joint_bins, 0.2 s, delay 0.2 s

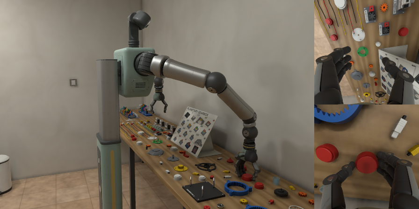R joints 73 49 -118 63 -48 7 4, 521 -474 21, -1 0 -100, -26 97 0, 54, tips 0 -37 145, 23 34 147, 0 36 147, -23 34 147. L joints 114 80 -129 128 -75 -6 -58, 358 390 231, -1 0 -100, 97 -24 -1, 77, tips 0 48 145, 23 -46 147, 0 -46 147, -23 -46 147. Torso joints 846. Base. Camera -373 -1519 602, 35 92 -15, 94 -35 -1

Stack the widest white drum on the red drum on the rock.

133 133 129 136 123 125 129 74 128 128 129 128 127 128 128 123 127 128 126 127 125 136 128 125 129 124 140 155 128 128 128 128 128 128 128 128 128 128 128 128 128 128 128 128
